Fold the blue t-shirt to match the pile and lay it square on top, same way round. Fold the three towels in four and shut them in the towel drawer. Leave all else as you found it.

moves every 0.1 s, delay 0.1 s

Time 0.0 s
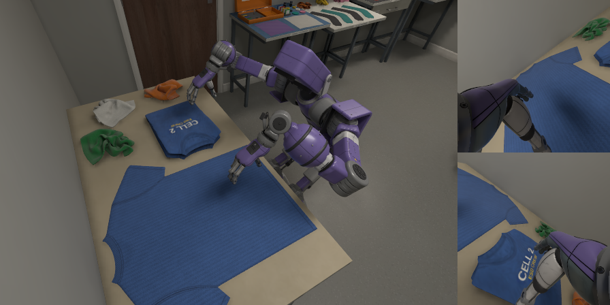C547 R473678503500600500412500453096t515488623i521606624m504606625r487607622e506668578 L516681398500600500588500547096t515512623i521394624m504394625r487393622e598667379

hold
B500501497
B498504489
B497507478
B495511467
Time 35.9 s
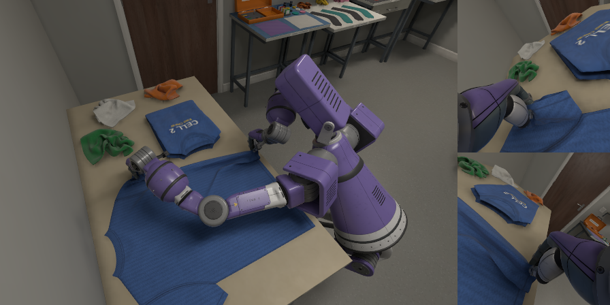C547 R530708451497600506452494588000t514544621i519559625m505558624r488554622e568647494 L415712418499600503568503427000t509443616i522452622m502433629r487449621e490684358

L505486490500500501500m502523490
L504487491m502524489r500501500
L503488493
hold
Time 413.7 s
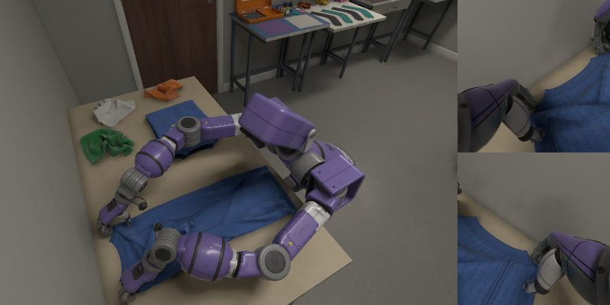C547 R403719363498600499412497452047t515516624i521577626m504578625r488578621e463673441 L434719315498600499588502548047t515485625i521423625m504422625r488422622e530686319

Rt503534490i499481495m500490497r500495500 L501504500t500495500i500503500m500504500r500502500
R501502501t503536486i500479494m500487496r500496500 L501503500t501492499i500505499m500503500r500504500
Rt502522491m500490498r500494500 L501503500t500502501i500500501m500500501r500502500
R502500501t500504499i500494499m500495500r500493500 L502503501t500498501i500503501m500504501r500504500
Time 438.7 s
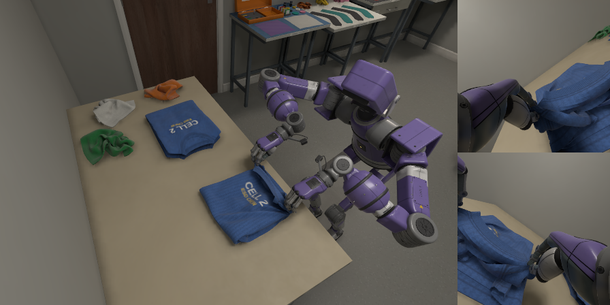C547 R533705429463591480420458457000t515547621i522555625m505554624r488550622e549667523 L558705378463591480580542542000t518453621i522441626m505443625r488450622e648690346

R503505502 L501505501
R503506502501500498500 L501506501501500498500
R504508502502500497500 L502508500501500498500
R505509503502500496500 L503509500502500497500
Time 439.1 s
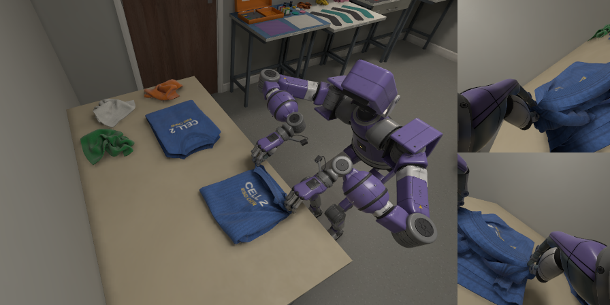C547 R534706430465592481419460456000t515547621i522555625m505554624r488550622e549668523 L558706378465591481581540543000t518453621i522441626m505443625r488450622e647691346

R506510503503500495500 L503510500502500497500e503500499
R505511503502500495500 L502510501502500497500e502499499
R505510503502500496500 L502510501502500497500
R505510503502500496500 L502510501502500497500
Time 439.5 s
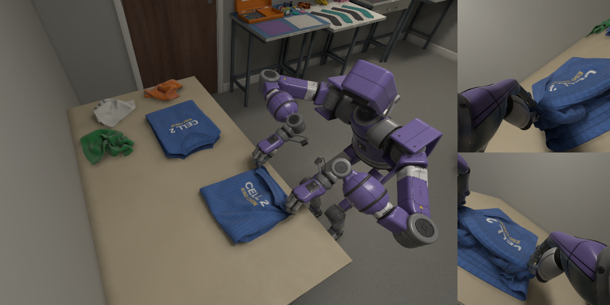C547 R536710431470594484417466455000t515547621i522555625m505554624r488550622e549668523 L559710378468593483582537544000t518454621i522441626m505443625r488450622e648691346

R504509503503500496500 L502508500501500497500
R503508502502500497500 L502507500501500498500
R502506502501500498500 L502505500
R502504501501500498500 L501504500501499499500
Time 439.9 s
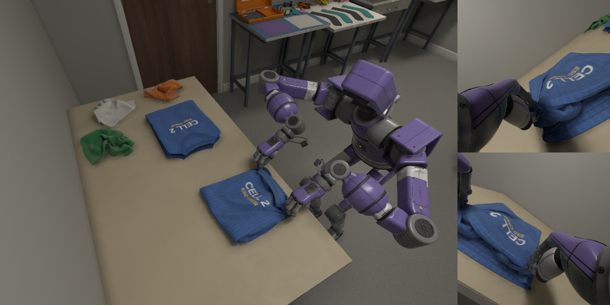C547 R538714432475596487416472454000t515547621i523555625m505554624r488550622e549669523 L560714379472595485583532545000t518454621i522441626m505443625r488450622e649692346

R501502501
hold
hold
hold
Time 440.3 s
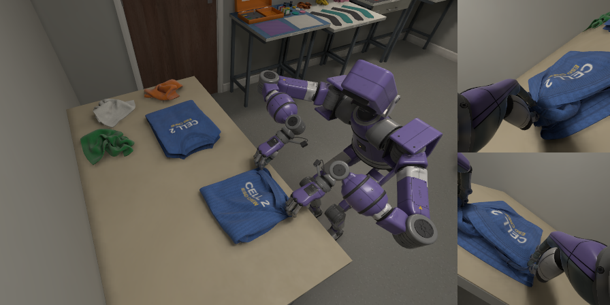C547 R539715433477597488415474454000t515547621i523555625m505554624r488550622e549670523 L561715379473595486583531546000t518454621i522441626m505443625r488450622e649692346

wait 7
Rt504522488i497481491m500492496r500501500 Lt501480490i497521491m500509496
Rt501508497i498490496m500497499r500504500 L500501500t500486494i497518493m500507497
Rt500493503i498500500m500502501r500507500 Lt500489495i499516494m500506497r500499500
Rt500489503i499502500m500503501r500507500 Lt501498500i502510497m500503499r500496500
Rt500488504i499502500m500503501 Lt499507503i502503499m500500499r500493500
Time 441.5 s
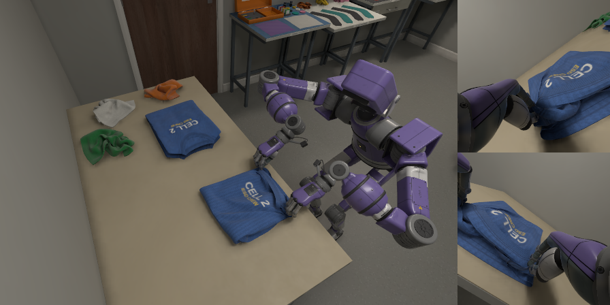C547 R539715433477597488415474454000t515546622i522556626m504555625r488553621e549670523 L561715379473595486583531546000t516454622i519441626m504443625r488450622e649692346

Rt500492502 Lt499509503i501502499m500500499
Rt500495500i499505499m500504500r500504500 L501500500t498512502i500497499m500496500r500493500
R501500500m500503500 Lt499510500i500495499m500496500
Ri499505500 Lt500505500
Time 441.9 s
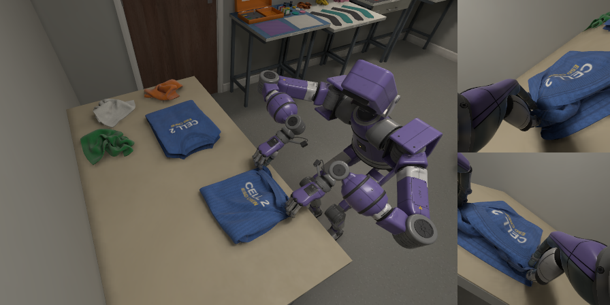C547 R539715433477597488415474454010t515534625i521559625m504559625r488559621e549670523 L561715379473595486583531546007t515464625i521442625m504442625r488442622e649692346

Rt500499500i500504500m500502500r500502500 Lt500500499i500499500
Rt500497500i500504500m500503500r500503500 Lt500501500i500497501m500497501r500496500
Rt500498500i501500500m500502500r500502500 Lt500501500i500498501m500498501r500497500
R501500501t500495500i501503501m500505500r500505500 L501500500t500505500i500495500m500495500r500494500
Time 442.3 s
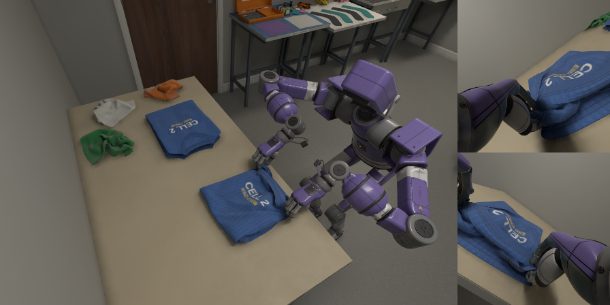C547 R539715433477597488415474454016t515532624i520564625m504562625r488562621e549670523 L561715379473595486583531546015t515469624i521438625m504438625r488438622e649692346

Rt500498500i500501501m500502500r500502500 L501500501t500501500i500499500m500499500r500499500
R501500501t500494500i500506500m500506500r500506500 L502500501t500505500i500494500m500495500r500495500
R502500501t500499500i500501500m500501500r500501500 Lt500501500i500499500m500499500r500499500
R504496502t500494500i500505500m500506500r500506500 L504496502t500506500i500494500m500494500r500494500
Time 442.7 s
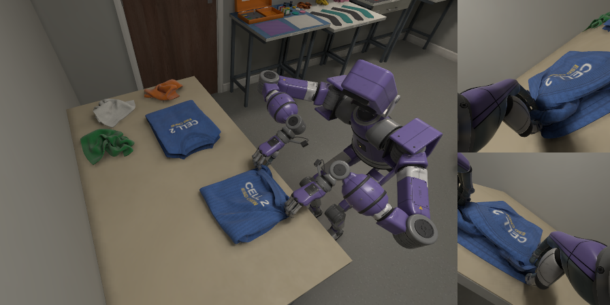C547 R539715433477597488415474454024t515528624i521567625m504566625r488567621e549670523 L561715379473595486583531546023t515472624i521434625m504434626r488434622e649692346

R507491504t500499500i500501500m500501500r500501500 L507490504t500501500i500499500m500499500r500499500
R509484505t500493500i500506500m500506500r500506500 L510484505t501506500i500494500m500495500r500495500
R509480505t500499500i500501500m500501500r500501500 L511480506500501499500t501501500i500499500m500499500r500499500
R507478504501500498500t500494500i500505500m500506500r500506500 L510478505501501497500t500506500i500494500m500494500r500494500
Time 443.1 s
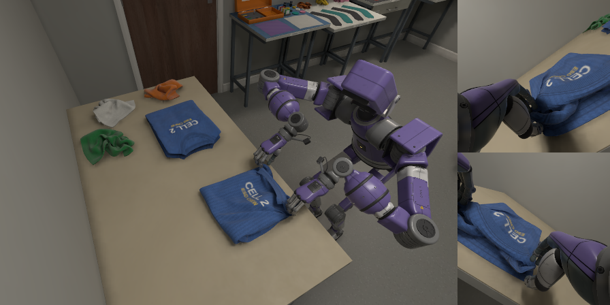C547 R542712435477597488415474454033t515523624i521571625m504571625r488571622e549668524 L564711381472595486583531546031t515476624i521430625m504430626r488429622e649691345

R504476504503501496500t500499500i500501500m500501500r500501500 L508476504503500494500t500501500i500499500m500499500r500499500
R502474504503500495500t500495500i500504500m500504500r500504500 L507475502504500492500t500505500i500495500m500495500r500495500e491480500
R501474504503500495500t501499500i500501500m500501500r500501500 L506476502504500492500t500501500i499500500m500499500r500499500
R501476505502500495500t501497500i500503500m500503500r500503500 L505477501503501494500t500504500i500497500m500497500r500497500
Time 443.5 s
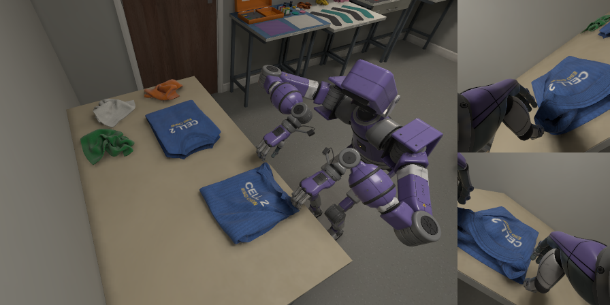C547 R544702436481598490414479454040t514519624i521575625m504575625r487575622e550663525 L568702382479597489585524546039t515480624i521426625m504426626r488425622e647685345

R500480504502500496500e504487502 L504481501502501495500i500498500
R499485502502500497500t500498500e503488502 L503485500502500496500
R499489501 L502489500501500497500
R499494501 L500494500501500498500
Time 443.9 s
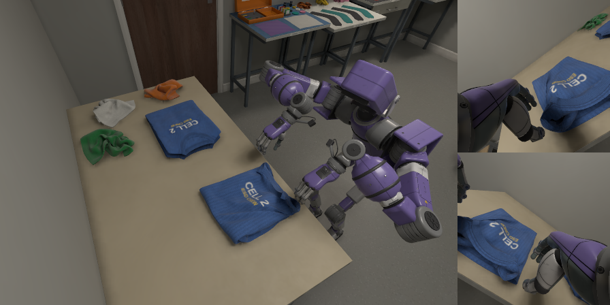C547 R545694438487599493413485453046t515517624i521577625m504578625r487578622e552657526 L570694383486599493587515546046t515484624i521423625m504423626r488422622e644680345

R499497501 L500497500
hold
hold
hold
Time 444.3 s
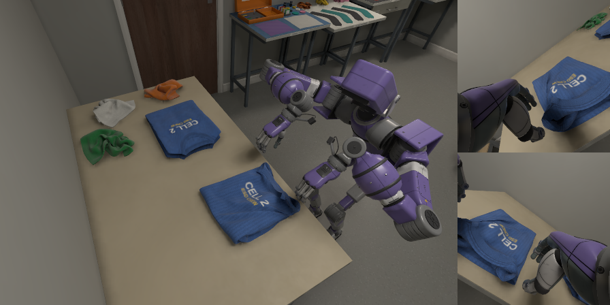C547 R544692438487599493413486453046t515516624i521577625m504578625r487578622e552656526 L570692383488599494587513547046t515484624i521423625m504423626r488422622e644678346

B505500500
B517501500
R499501499 B532502500
B546503500
B556503500
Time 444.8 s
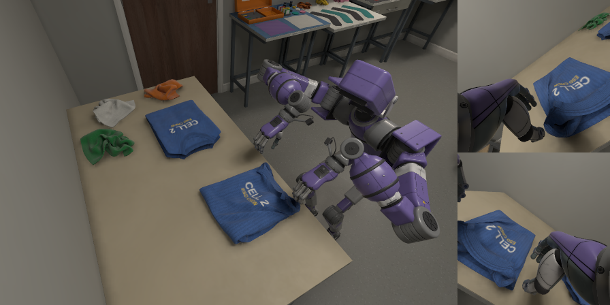C547 R540692436487599493413485453046t515516624i521577625m504578625r487578622e547656523 L566692380488599493587514547046t515484624i521423625m504423626r488422622e638678342

B562504500
R499501499500500499500 B561504501
B556504501
B548503500
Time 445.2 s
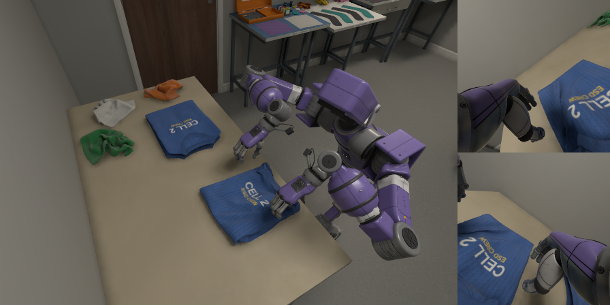C547 R518692422488599493413486453047t515516624i521577625m504578625r487578622e526657510 L544692367488599494587513547046t515484624i521423625m504423626r488422622e618678330

B535502500
B519501500
hold
hold
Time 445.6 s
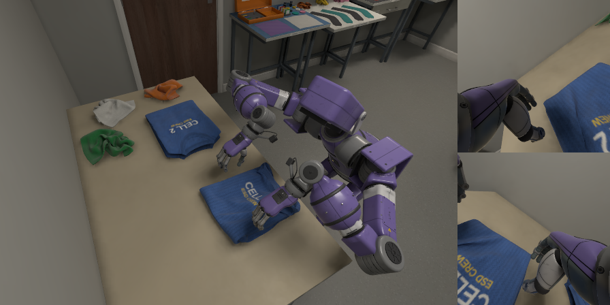C547 R505693414488599494413486453047t515516624i521577625m504578625r487578622e513657502 L531693358489599494587513547046t515484624i521423625m504423626r488422622e605678321

hold
hold
L499501499
hold
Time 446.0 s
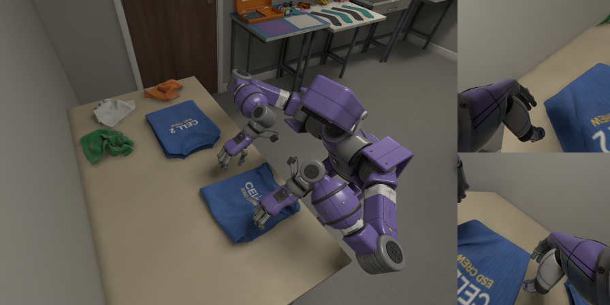C547 R506692414488599493413486453047t515516624i521577625m504578625r487578622e513657502 L532692359488599493587514547046t515484624i521423625m504423626r488422622e605678322

hold
hold
R496502497501500499500 L496502499501500499500m500499500r500499500
R491505495501500498500t500499500i500501500m500501500r500501500 L492505498501500498500t500501500i500499500
R486509491502500497500 L487509497502499497500m500499500r500499500
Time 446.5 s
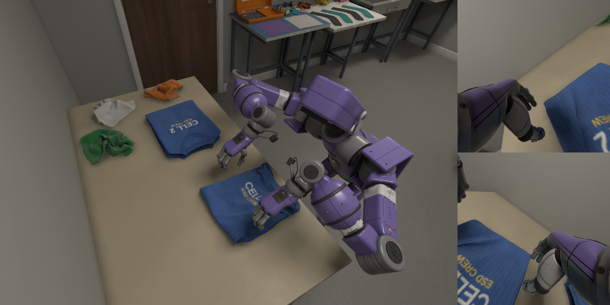C547 R505692414488599494413487453047t515516624i521577625m504578625r487578622e513657502 L531692358488599494587513547046t515484624i521423625m504423626r488422622e605679322

R481511489502500496500t500498500i500502500m500501500r500502500 L484511497502499496500t500502500i500498500m500498500r500498500
R476513485503500495500m500501500 L479513496503499495500
R471516482503500494500t500498500i500502500m500502500r500502500 L475516495503499494500t500502500i500498500m500498500r500498500
R470517481503500493500 L473517494504499493500
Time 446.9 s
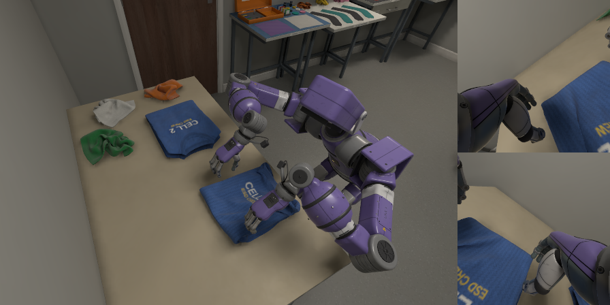C547 R498697409494600497412493453050t515514624i521579625m504579626r487580622e511659497 L525697357494600497587506548050t515486624i521421625m504421626r488420622e600680323

R470517482503500493500 L473517494504499494500r500499500
R474515484503500494500t500499500i500501500r500501500 L477515495503499495500i500499500r500499500
R478513486502500496500t500499500m500501500 L481513496502499496500t500501500m500499500
R483509490502500497500 L485509497502499497500
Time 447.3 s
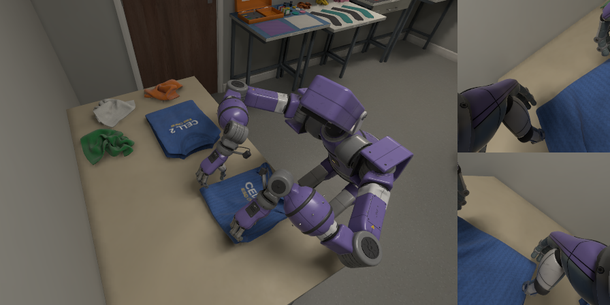C547 R488703403503600502412504453052t515513624i521580625m504581626r487581622e509662489 L516703355503600502587497549052t515487624i521420625m504420626r488419622e593682327

R488506493501500498500 L489506498501499498500
R494503496
L499501499500500500500
R500500500
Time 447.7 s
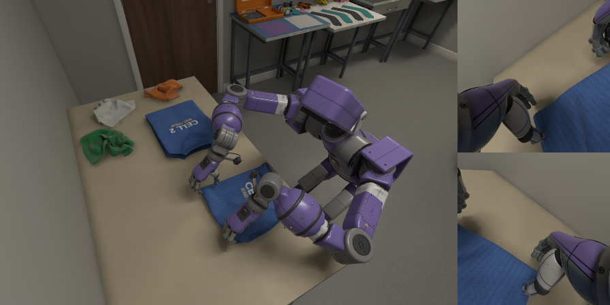C547 R481706399508600504412509453053t515513624i521581625m504581625r487582622e508664484 L510706354508600504586491550053t515487624i521419625m504419626r488419622e589683330

hold
Ri500499500m500499500r500499500 L499500500t500499500m500501500
R499501499 L498502500
R498504499t500502500i500498500m500497500r500498500 L498504500t500498500i500502500m500503500r500502500
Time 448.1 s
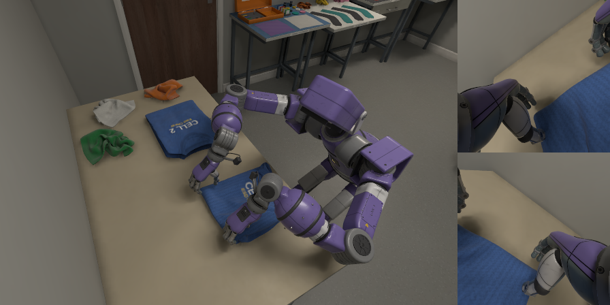C547 R481706399508600504412509453053t515513624i521581625m504581625r487581622e508664484 L510706354507600504586491550053t515487624i521419625m504419626r488419622e589683329

R498507498t500507500i500497500r500498500 L497507499t501493500i500504500
R497510498t500502500i500498500m500498500r500498500 L496510499t500498500i500502500m500502500r500502500
R498514498t500506500i500496500m500498500r500498500e500503499 L497515499t500494499i500503499m500503499r500502500e501504500
R499519499t500499500i500499500 L498518499t500501500i500501500m500501500r500502500e503506499
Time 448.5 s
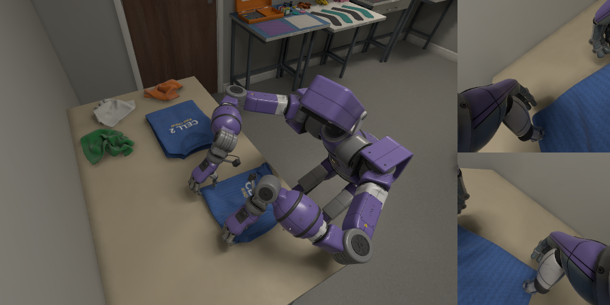C547 R481709398508600504412508453046t515517624i521578625m504578626r487579622e508665483 L509709354507600504586491550046t515483624i521422625m504422626r488420622e589684330

R500519500t500499500 L499518499e503507499
R499517500t500498500 L500517500
R499512500 L500512501
R500509500 L500509501
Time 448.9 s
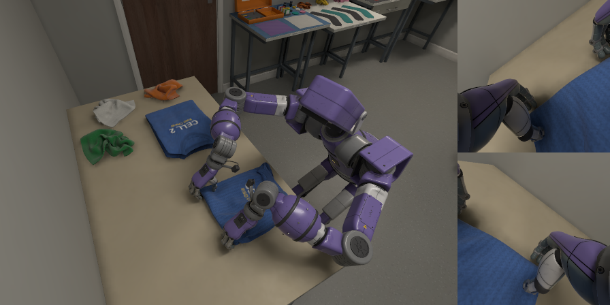C547 R480715398508600504412509453045t515517624i521577625m504577625r487578622e508668483 L508715354507600504586491550045t515483624i521423625m504423626r488422622e590687329

R501505500 L500505500
R500502500
L500501500
hold
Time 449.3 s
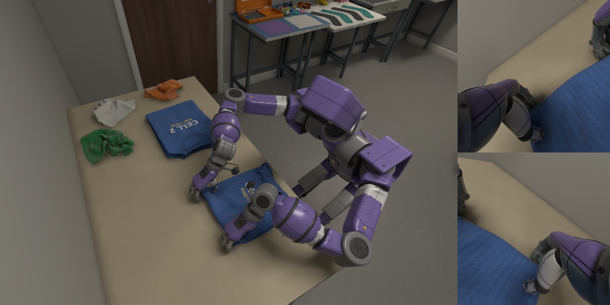C547 R480718398508600504412509453046t515516624i521577625m504577625r487578622e508669483 L508718354507600504586491550046t515484624i521423625m504423626r488422622e591688329

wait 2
R500501500 L500501500
hold
R500502500
L500502500
hold
L500501500
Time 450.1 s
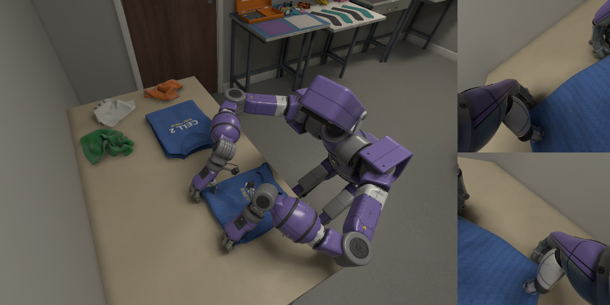C547 R480719398508600504412509453046t515516624i521577625m504577625r487578622e508669483 L508719354507600504586491550046t515484624i521423625m504423626r488422622e591688329

R500501500t500502500i500498500m500498500r500498500 Lt500498500i500502500m500502500r500502500
R501501501t500506499i500496499r500493500 L501501500t501494499i500504499m500502499r500506500
Rt500502500i500498500m500498500r500498500 Lt500498500i500502500m500503500r500502500
R501501501t500505500i500497500m500498500r500495500 L501501501t501494500i500503500m500502500r500505500
Rt501515498i500492499m500495499r500496500 L501501501t502480496i500511498m500506499r500504500
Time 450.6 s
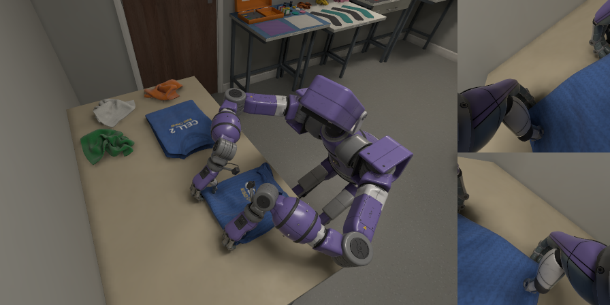C547 R481719398508600504412509453041t515519624i521574625m504575625r487574622e508669484 L509719354507600504586491550041t515481624i521426625m504425625r488426622e591689329

R501502500t500503500i500497500m500497500r500498500 Lt503465489i499520495m501511497r500505500
R501501501t500506499i500497499m500497499r500496500 L501502500t504464486i499521494m501513496r500505500
Rt501518495i500490498m500493498r500495500 Lt503476490m500510497r500506500
R501501501t503531489i499482495m500489497 L501501500t502487495i500512497m500507499r500506500
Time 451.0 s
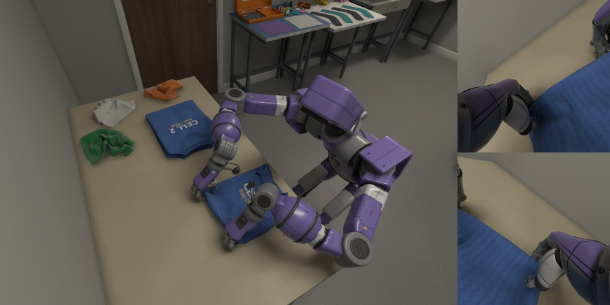C547 R481719399508600504412509453028t516526623i521569624m504571625r487569622e508669484 L509719354507600504586492550006t516458619i521438623m504435623r488432622e591689329

Rt503532486i499482494m500489497r500497500 L502501501t501490497i500511498r500505500
R501502500t503523489i499485495m500491498r500496500 Lt501492498i500509498m500505500r500504500
R501502500t503521491i500484495r500495500 Lt501493498m500505500r500504500
R501501501t503521490i500483494m501492498 L502502500t501494498i499508498r500504500
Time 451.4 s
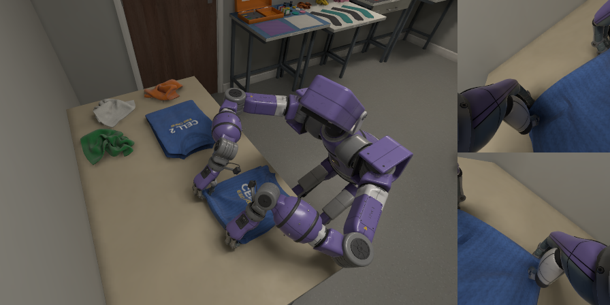C547 R482719399507600504412508453005t516541620i520562623m504562623r487564622e508669484 L510719355507600504586492550005t516459621i521439624m504437624r488439622e591689329

R501502501t503523489i500481494m501492498r500496500 L502502501t500495499
R501502501m500491497r500496500 L502502501t501491497i500510497m500505498
R501502501t502525488i498480493m500491497 Lt502481492i500516495m500508497r500501500
R501502501t502526487i498479492m500490497r500497500 L502502500t503477489i499518493m500510496
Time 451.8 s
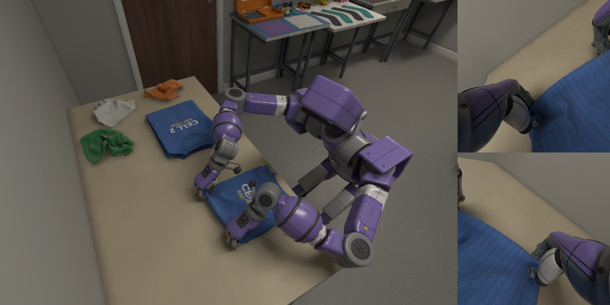C547 R482719399507600504412508453005t517541621i522561625m504561624r487560622e508669485 L510719355507600504586492550005t516459621i521439624m504438625r488442622e592689329

R502502501i498478491r500497500 L502502501t503475487i499520492m501511496r500501500
Rt503527486m501490496 L502502501t503473486i499521492m501511496r500502500
R501502501i499477491m501490496r500497499 L502501501m501512496
R501502501 Lt503473485i498522491r500502500
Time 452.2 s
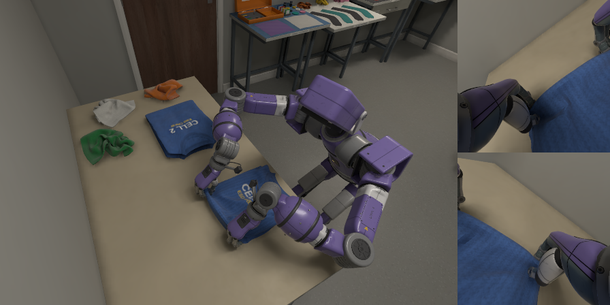C547 R483719399507600503412508452003t516541621i516561625m504559624r487556622e508669485 L511718355507600504586492550003t517458621i521440625m504439625r488444622e592689329

Rt504528485m501490496 L502502500t503472485i499523490m501513495r500502500
R501502501i504477491 L502502500r500502500
Rr500499500 L502502500
Rt503529485 Lt504471484
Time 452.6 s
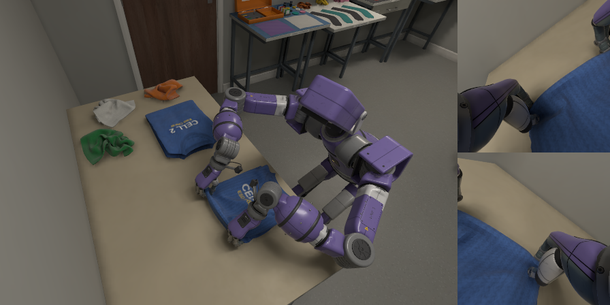C547 R483718400507600503412508452003t516541621i516561625m504558624r487555621e508669485 L511718355507600504586492550003t516458621i517440625m505441625r488446622e592689329

R500502501i504477491m500490496r500499500
hold
Ri504476490m501489495r500498500 Lm500513494
Rt504530484
Ri503475490
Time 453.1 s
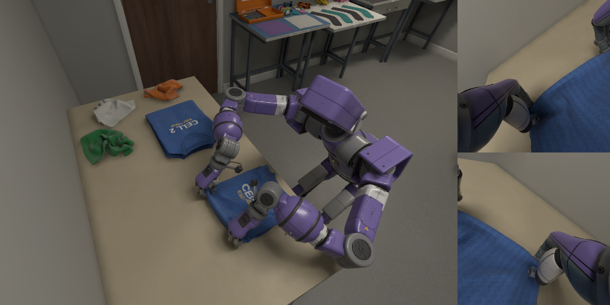C547 R483718400507600503412508452003t517541622i517561625m503558625r487554622e508669486 L511718356507600504586492550003t516458621i517440625m504441625r488446622e592689329

L501501499r500501500
hold
Rm500489495
L500502500
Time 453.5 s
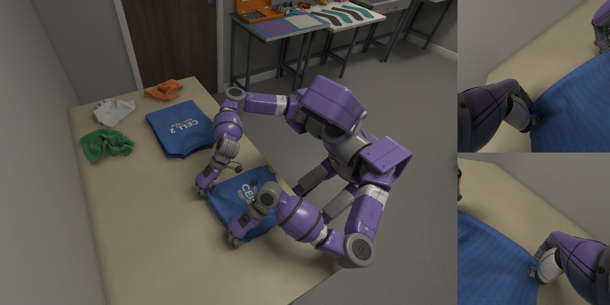C547 R483718400507600503412508452003t517541622i517561626m504557625r487554622e508669486 L512718356507600504586492550003t515458622i517440625m504441625r488447622e592689329

R500502500
R501500501m501489495r500499500 L501499500i503524490
R501497501 L501497500
R501496501 L501495500
R501495501t503531483r501499499 L501494500t503470484
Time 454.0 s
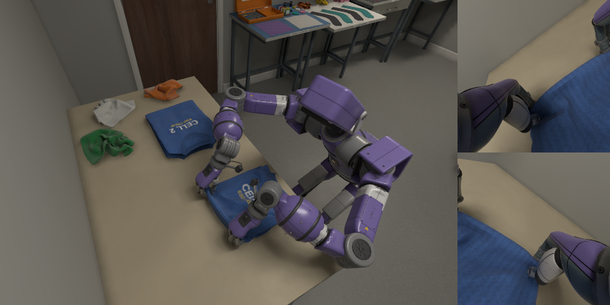C547 R483718400508600504412508452003t517541622i516561626m504557625r487553622e508668486 L512718356507600504586492550003t517458622i521440625m504441625r488447622e592689329

R501494501i503475489 L501494500
R501493501 L502494501r500501500
R501494500r500499500 L502494501m500514494
R501494500 L501494500
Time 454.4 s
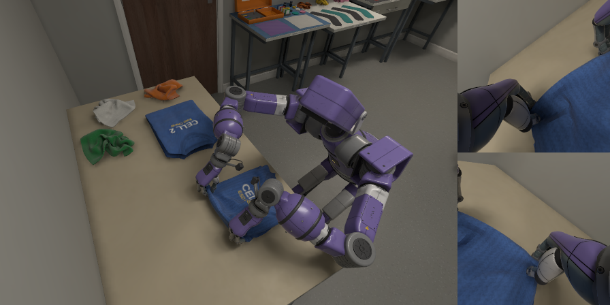C547 R484715400508600504412508453003t519541622i522560626m504557625r488553622e508667486 L512715356507600504586492550003t518458622i522441626m504441626r488447622e592687329

R501494500m500488495 L501494500t503469483i498524489m501514494
R501494501t501532483 L501494501
hold
R500498500i497474489r500498500 Lt503469483i499525489r500501500
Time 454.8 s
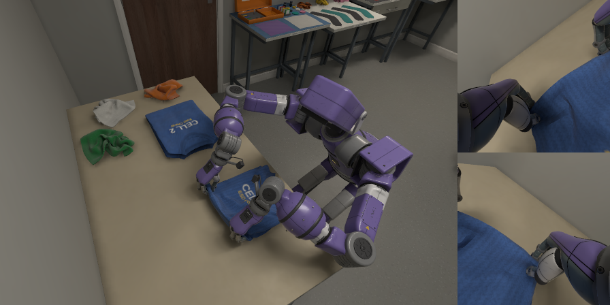C547 R484713400507600504412508453003t519541622i522560626m503556625r488553622e508666486 L513712356507600504586492550002t517458622i520440626m504441626r488448622e592686328

Rt501533482
hold
Rm502488494 Lm501514493
Ri496474488r500498499
Rm501488494
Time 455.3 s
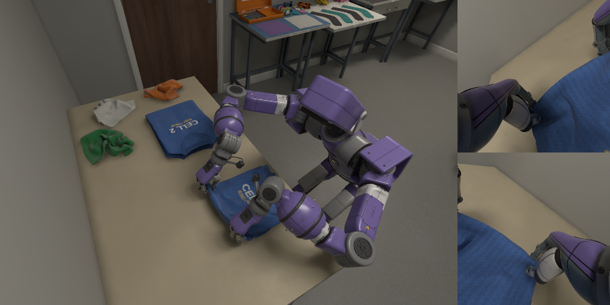C547 R484712400508600504412508453003t520540623i523560626m504556626r487552622e508666486 L513712356507600504586492550002t518459622i523441626m504441626r488449622e592686328

hold
R501499500 L500498500
R503495501500500501500 L502494501
R505489503499500502500 L504489502499500502500
R507483504498500503500 L506483503498500503500
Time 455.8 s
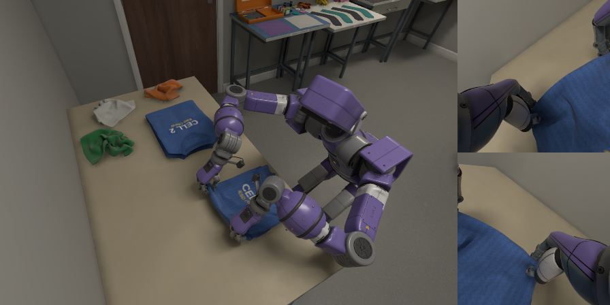C547 R485712400507600504412508453003t520540623i523560626m504556626r487551622e508666486 L513711356507600504586491550002t518459622i523441626m505441626r488449622e592686328

R509477505498500504500 L508478504498500504500
R511471506498500504500 L509471505497501504500
R512467506497500505500 L510467505497501505500
R512464506497500506500 L510464506497500506500e503482497
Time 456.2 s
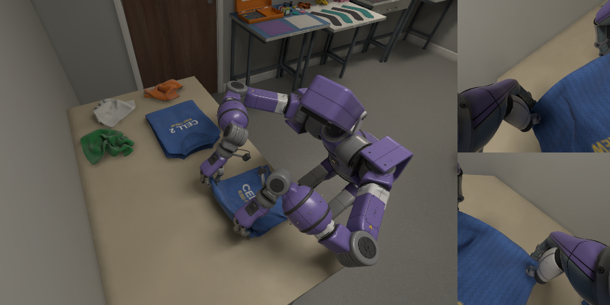C547 R488703402502600501412502452003t520540623i523560626m504556626r487551622e509662489 L516703357502600501587498550002t518458622i523441626m505441626r488449622e593683328

R511464506497500506500 L509465505497500506500
R510463505497500506500 L507463504496501506500e503476498
R507464504497500506500 L505464503497501505500e505471498
R504463502497500505500 L504463502497500505500
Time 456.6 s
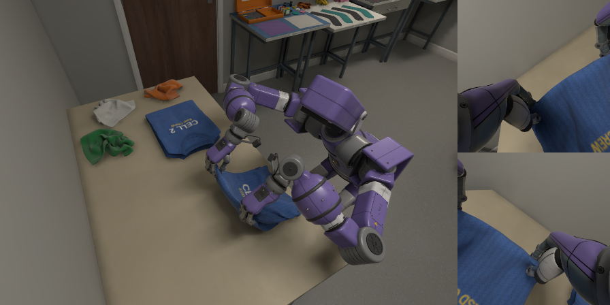C547 R492690404494600497412493453003t520541623i523560626m504556626r487551622e511656493 L519690359494600497587506550002t518458622i523441626m505441626r488449622e593675327

R503463501497500505500 L502463501497500505500
R502463501497500505500e506482501 L501462501497501506500e503474501
R501463501498500505500e506483499 L500463500497501505500e506472502
R500462500498500506500e503490494 L500462499497500505500e502475503
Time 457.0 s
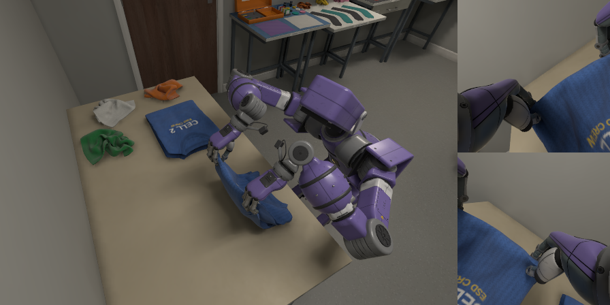C547 R493673405486599492413484453002t520541623i523560626m504556626r487551622e513650493 L520673360486599492586516548002t518458622i523441626m505441626r488449622e594664327

R500463499497500506500e501494494 L499463499497500505500e500481506
R498464500497500505500 L498463499497500505500
R498463500497500505500 L498463499497500506500
R498462499497500505500e504489493 L497463499497501506500
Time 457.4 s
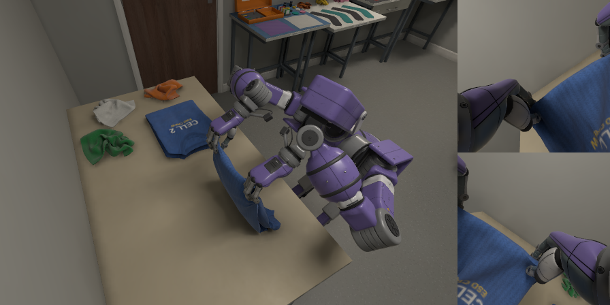C547 R493657405478597488415475454002t520541623i523560626m504556626r487551622e514645492 L519657359479597488585524547002t518458622i523441626m505441626r488449622e595655329

R498463498497500505500e502493490 L496464497497501505500t502469483
R497463498497500505500e503492490 L495463496497500505500
R495464498497500506500 L494463497497500505500
R494463498497500506500 L493462496497500506500
